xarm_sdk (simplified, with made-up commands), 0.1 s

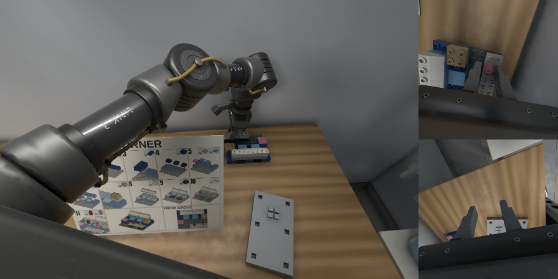R 420 -360 242, 0 0 -100, -97 -22 0, 42. L 619 64 55, -4 12 -99, 95 31 0, 25. Base. Head 15 52. Camera 123 19 644, 60 16 -79, 26 -97 0
right.set_servo_cartesian([419.5, -359.7, 242.0, -180.0, 0.1, -77.1])
right.set_gripper_position(325)
left.set_servo_cartesian([619.3, 64.3, 55.0, 179.8, -7.4, 108.2])
left.set_gripper_position(197)
base.move(0.0, 0.0, 0.0)
head.move(15.0, 52.0)

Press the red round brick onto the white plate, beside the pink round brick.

left.set_servo_cartesian([615.6, 59.0, 74.8, 179.9, -6.9, 106.7])
